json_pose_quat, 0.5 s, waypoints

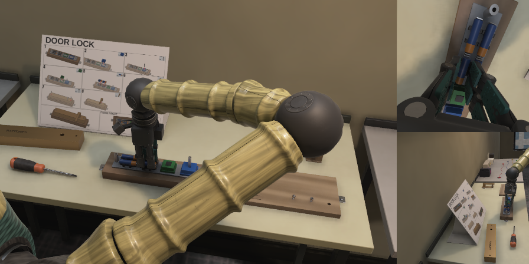R 607 -172 74, 8 0 -100, 99 13 8, 19. Base. Camera -261 -536 910, 76 19 -62, 28 -96 5
{"arm": {"position": [0.607, -0.172, 0.074], "rotation": [0.028, 0.660, 0.750, 0.026], "gripper": 0.019}, "base": [0.000, 0.000, 0.000]}

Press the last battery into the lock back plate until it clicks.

{"arm": {"position": [0.608, -0.173, 0.081], "rotation": [0.004, 0.660, 0.751, 0.001]}}
